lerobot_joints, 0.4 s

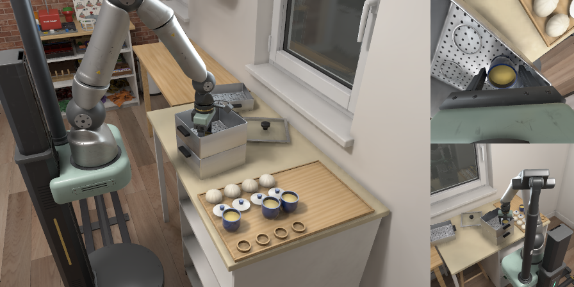R joints 14 20 11 130 -7 30 39, 417 -31 132, 0 0 -100, -60 -80 0, 73. Torso joints 494. Base. Camera 52 -1066 837, 30 78 -55, 93 -37 -1
{"j1.pos": 14.3, "j2.pos": 20.3, "j3.pos": 10.7, "j4.pos": 130.1, "j5.pos": -7.1, "j6.pos": 30.0, "j7.pos": 39.0, "grip.pos": 66, "t1.pos": 493.8, "forward.pos": 0.0, "left.pos": 0.0, "turn_left.pos": 0.0}

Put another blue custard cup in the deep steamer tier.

{"j1.pos": 15.7, "j2.pos": 13.7, "j3.pos": 11.9, "j4.pos": 128.2, "j5.pos": -4.3, "j6.pos": 38.3, "j7.pos": 36.4, "grip.pos": 66, "t1.pos": 493.9, "forward.pos": 0.0, "left.pos": 0.0, "turn_left.pos": 0.0}
